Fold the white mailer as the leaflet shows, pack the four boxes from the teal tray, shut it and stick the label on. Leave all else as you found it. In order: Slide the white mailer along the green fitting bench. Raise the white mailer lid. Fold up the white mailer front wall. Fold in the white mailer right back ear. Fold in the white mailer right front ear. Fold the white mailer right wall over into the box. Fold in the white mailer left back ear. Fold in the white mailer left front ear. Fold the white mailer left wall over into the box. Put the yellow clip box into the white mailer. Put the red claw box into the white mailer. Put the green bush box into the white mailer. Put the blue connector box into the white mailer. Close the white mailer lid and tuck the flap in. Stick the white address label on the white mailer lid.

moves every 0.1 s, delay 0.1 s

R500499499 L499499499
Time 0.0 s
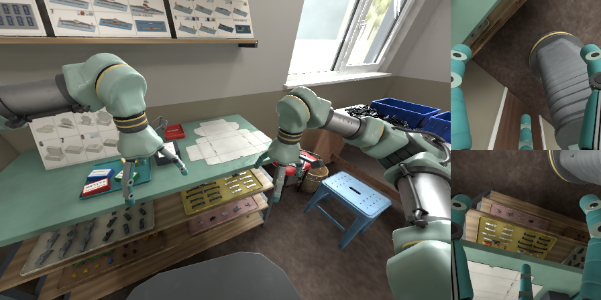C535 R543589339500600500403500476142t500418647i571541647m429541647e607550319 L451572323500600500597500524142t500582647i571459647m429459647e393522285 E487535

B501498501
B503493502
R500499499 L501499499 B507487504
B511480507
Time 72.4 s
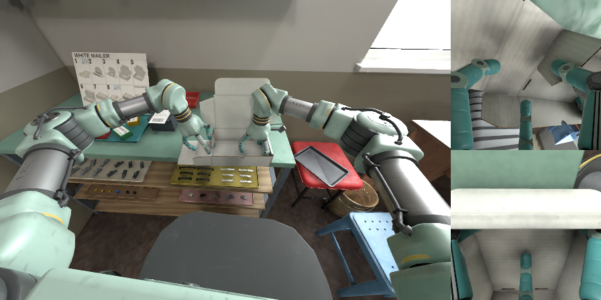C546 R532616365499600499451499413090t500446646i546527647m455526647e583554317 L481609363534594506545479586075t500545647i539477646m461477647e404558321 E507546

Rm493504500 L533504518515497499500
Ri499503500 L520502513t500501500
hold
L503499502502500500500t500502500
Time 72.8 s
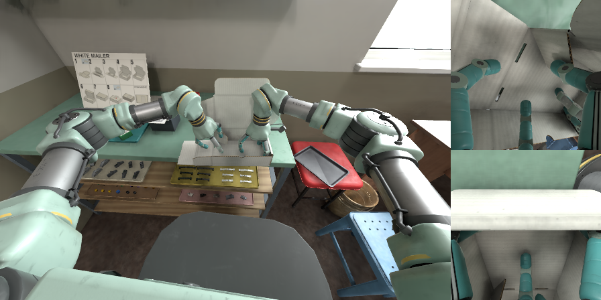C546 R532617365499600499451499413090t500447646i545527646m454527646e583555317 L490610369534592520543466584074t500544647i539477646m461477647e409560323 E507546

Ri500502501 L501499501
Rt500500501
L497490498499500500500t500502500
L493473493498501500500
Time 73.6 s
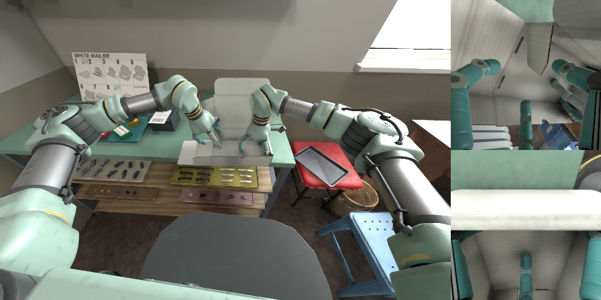C546 R532617365500600500451500413090t500447647i545527646m454527646e583555317 L485600364534593515544470585076t500547646i539477646m461477647e403552321 E507546

L458487465487502500500
L460503465490502500500
L467522470
L478539479
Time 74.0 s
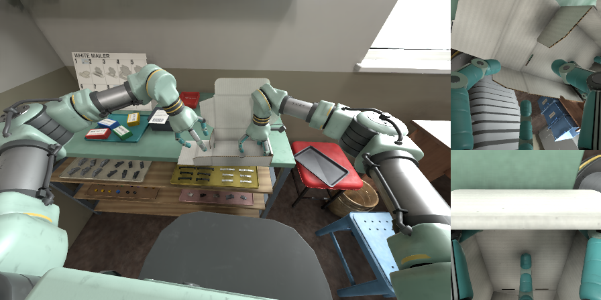C546 R532617365500600499451499413090t500447647i545527647m454527646e583554317 L472597352535594503545481587075t500546646i539477646m461477647e391552313 E507546

L488540488
Rm493503501 L495528494
R500512498501500500500i502502501
Rt500500499 L500504499
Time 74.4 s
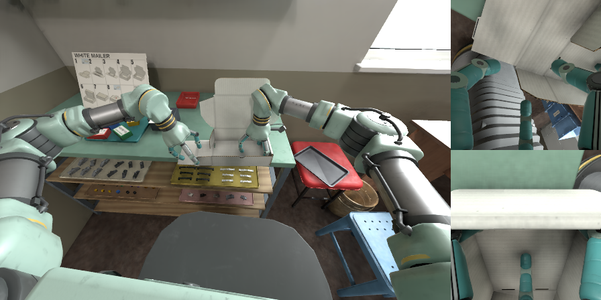C546 R532616365500600499451499413090t500447647i545527647m454527646e583554317 L468608348535594501546482587075t500546646i539477646m461477647e388557310 E507546

hold
hold
hold
hold
Rm492504501 L502499515
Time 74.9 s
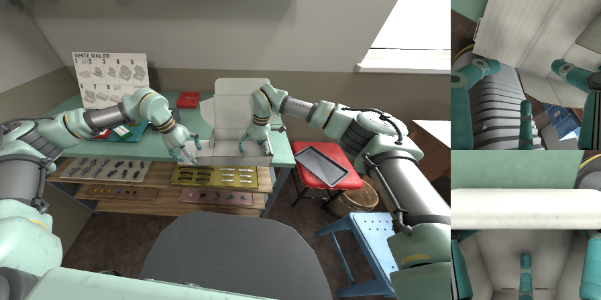C546 R532617365499600499451499413090t500447646i546526646m455526647e583555317 L468608348534594501546482587075t500546646i539477646m461477647e388558310 E507546

L503499529
L508499540
Rt500500501m491504501 L514499541
L524499536
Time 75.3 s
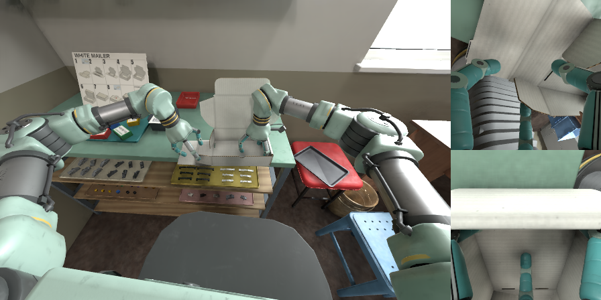C546 R532617365499600499451499413090t500447646i546526646m455526647e583555317 L469608358535594501546482587076t500546646i539477646m460476647e394557315 E507546

L532499529
L540499516m501502500
L543499504m501503500
L543500489
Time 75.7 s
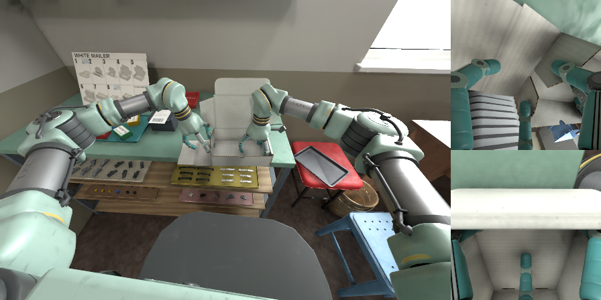C546 R532616365499600499451499413090t500447647i546526646m455526647e583555317 L480608365534594501546482587075t500545646i539477646m461476647e405557322 E507546

Rm490504501 L538500480500500500500m500503500
L527500481
hold
Rt500500499m490504500 Lm498500500
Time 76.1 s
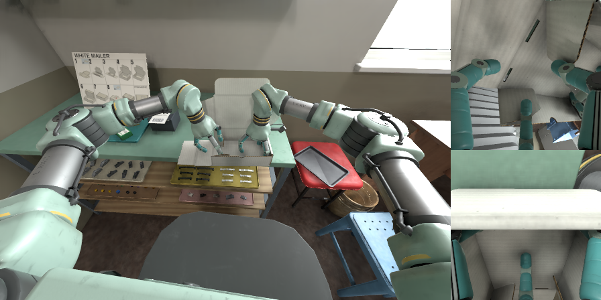C546 R532616365499600500451499413090t500447647i546527646m455526647e583555317 L490608360534594501546483587073t500545646i539477646m462479647e410558324 E507546

Ri502502502
Lm498499500
Rm490504500 L500496500m498498500
Rt500500501 L497479503500500501500
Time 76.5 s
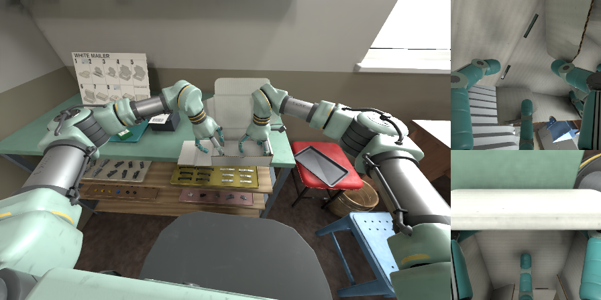C546 R532616365499600499451499413090t500447646i546526647m453527647e583555317 L490608360534594501546483587074t500545646i539477646m461479647e410558324 E507546

L490462504501499502500m499497500
L476459498505496507500
L461469489510493513500
Rm493503500 L450483481514491519500
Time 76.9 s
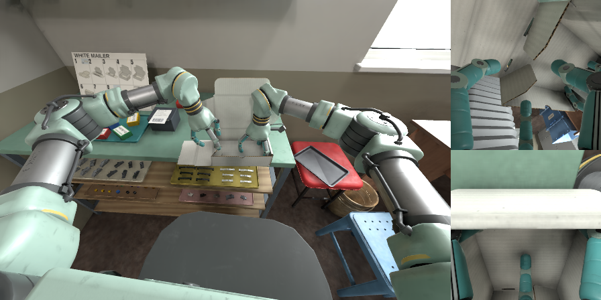C546 R532616365500600499451499413092t500447647i546526647m452527647e583554317 L484597360528596506544481588075t500545646i539477646m460477646e406549322 E507546

L444492477517490521500m500501500
Ri502503501m494503500 L442496475518489522500
Rm495503500 L441499474518489521500
Rt500500499 L442502474518489520500m501500500
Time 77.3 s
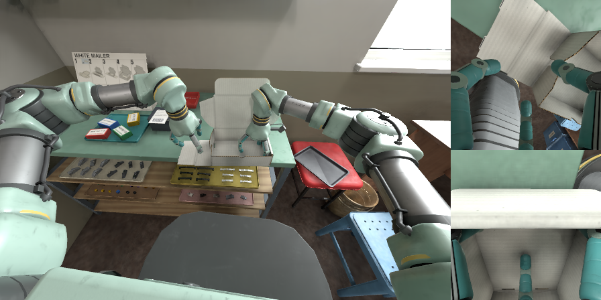C546 R532616365500600499451499413092t500447647i546526647m452527647e583554317 L465596353503596527539474588075t500545646i539477646m460477647e396541316 E507546

L446509475518490519500
Rm496502500 L461526482513493514500
L477540490508496509500
Rm497502500 L490537496
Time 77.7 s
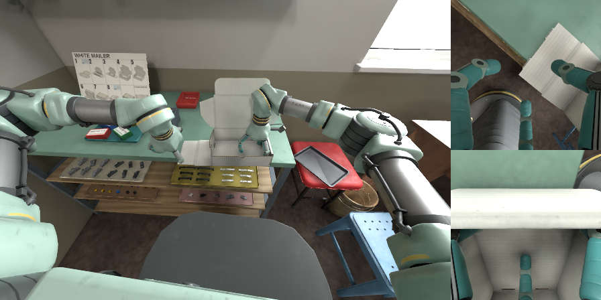C546 R532617365500600499451499413092t500447646i546526646m452527646e583555317 L450602347484590541536466587075t500545646i539477646m461477647e391540312 E507546

Rt500500501m497502501
Rm497502501 L500508499
Rm497501501
Rm498501501
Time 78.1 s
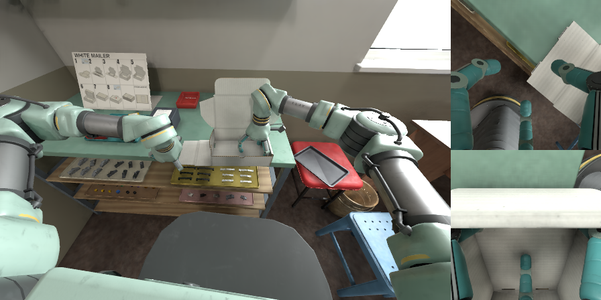C546 R532617365500600499451499413092t500447647i546526646m452527646e583555317 L449608346483589542536466587075t500545646i539477646m461477647e391544312 E507546

hold
L501506500
Rm499501501 L501516500
Ri501503501 L501525503
L500527508
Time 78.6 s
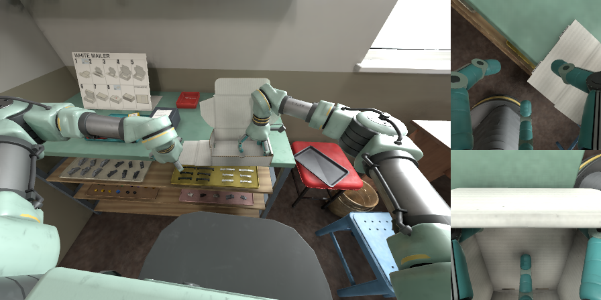C546 R532617365500600499451499413092t500447647i547526646m452527646e583555317 L449611347483589542536466587075t500545646i539477646m461477647e391546313 E507546

Rm500501501 L500522516
Ri500503501 L501513524
Rm500500501 L498500524499496494500
L494485515497487484500
